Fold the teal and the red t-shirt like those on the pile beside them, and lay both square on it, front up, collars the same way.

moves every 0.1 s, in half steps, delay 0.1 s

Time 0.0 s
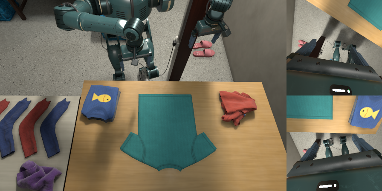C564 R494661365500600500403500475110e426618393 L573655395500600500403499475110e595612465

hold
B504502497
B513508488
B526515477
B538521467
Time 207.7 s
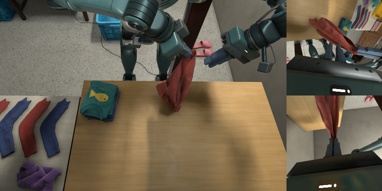C564 R536600335566575511483501598002e441577371 L554610333443582504418443505012e624589391

R498500499500498500500 L502498501502500501504e501492503
R497496501497496501500 L504492501503498502500
R497492501496496502500 L507484500504496501500
R494490501496496502500 L510480500504496501500
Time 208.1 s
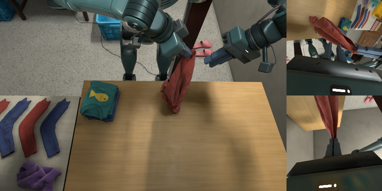C564 R536600335565575511481501598002e441577371 L554609333442581505419442504016e624588391

R493488500496496502500 L512476501504496501504
R491486499494494501500 L514480500506496502500
R490486500493494503500 L514486500506494502500
R488488499488488507500 L516492498511490505500
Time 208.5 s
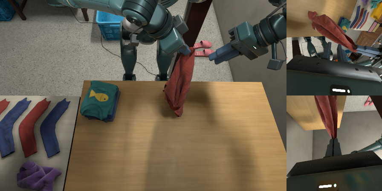C564 R534597335564576511478504597002e441575371 L557605333441581506419441499020e624587391

R488488499482482509500 L517498500517486507504
R488488499479478510500 L519504501522482507500
R487488498478478511500 L519508501522482507500
R485488497478476511500 L520510499522482507500
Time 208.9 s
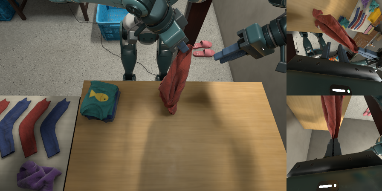C564 R532595335558581509466514593002e442573372 L561604333437577509422439485024e625588392

R483488496478476511500 L522512500523482506504
R482488498478478511500 L522514500523482506500
R482486498478478511500 L522516500522482507500
R484486499478478511500 L520518499522482507500
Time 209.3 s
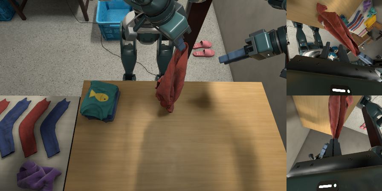C564 R528592334549587503447526581002e444569374 L566607333431571514430440462028e627591394

R483488496478476511500 L520518499522482507505
R483488496478476511500e501482513 L517518500522482507500
R483488496479478510500 L513520499522482507500
R485490497479478510500 L510520500522482507500e510506514
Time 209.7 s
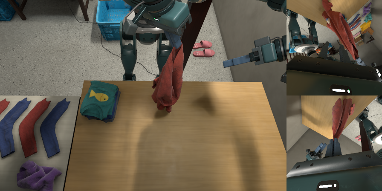C564 R525589333542591497434532567002e445566375 L569610333426566515438443446033e628593395

R485490497478478511500 L507520500522482507500e510504514
R487492498479478510500 L503518499522482507500e507508507
R487492498482480509500 L500522500523480506503e509516508
R488492497482482509500 L500522500523480506500e509516508
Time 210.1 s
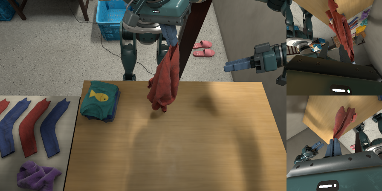C564 R521587333535593488420536548002e443563377 L571615333420558515452452427033e631596397

R488492499482482509500 L500522500522482507500e510514514
R488494499482482509500 L502524501522482507500
R488492499482482509500 L502526501522482507500
R488494499483482508500 L500528500522482507500
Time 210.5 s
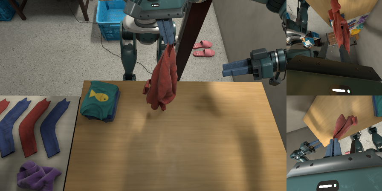C564 R519586332531593481413536534002e442562379 L571619333416553513463461415036e632598399

R490494500483482508500 L500528500520484506500
R491494499483482508500 L500528500518484505500
R493494500484484509500 L500528500518484505503
R492494502486484507500 L500528500517484507500
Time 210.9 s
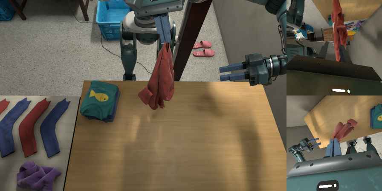C564 R517584332529592473407534517002e439561380 L571625333412547509476474407036e634601401

R492496502486486507500 L500528500517486507500
R492496502486486507500 L499528502518486505500
R493496500488486507500 L500526500517486504500
R494496501488486507500 L500526500514486505500
